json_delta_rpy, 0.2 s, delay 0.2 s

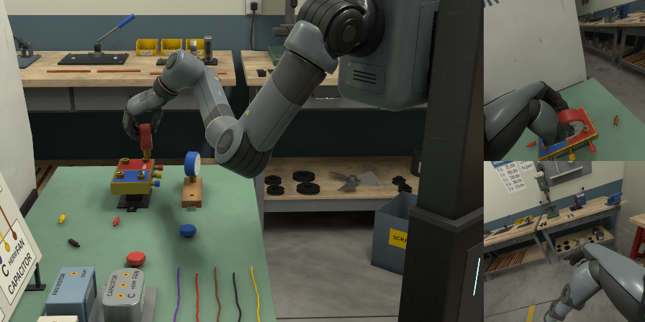R 337 -377 288, 62 45 -64, 49 -86 -12, 96, tips 17 -13 122, 29 106 123, 6 107 125, -18 107 121. L 611 305 185, 27 -19 -94, -58 -81 0, 21, tips 16 -26 123, 25 -63 125, 6 -63 124, -14 -62 121. Base. Camera -709 1114 671, 71 -61 -35, -65 -76 0

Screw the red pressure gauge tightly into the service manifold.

{"left": {"position": {"x": 17.3, "y": 9.3, "z": -1.8}, "rotation": {"roll": 0.4, "pitch": -0.1, "yaw": -1.6}, "grip": 0.07}}
